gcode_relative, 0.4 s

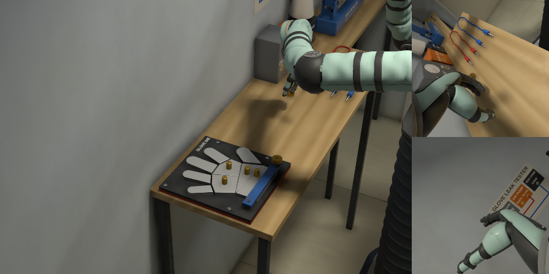R 480 -74 481, 59 79 17, 81 -59 -5, 81, tips 13 -10 103, 18 89 104, 3 89 105. L 515 22 95, 14 37 -92, -9 93 36, 40, tips 12 -13 105, 20 -66 105, 5 -66 106. Base. Camera -44 1471 1096, 40 -69 -60, -87 -49 -2

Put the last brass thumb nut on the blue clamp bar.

T2 G91 G1 X12.9 Y-42.3 Z-2.7 A-7.5 B-2.5 C31.5 S39.9
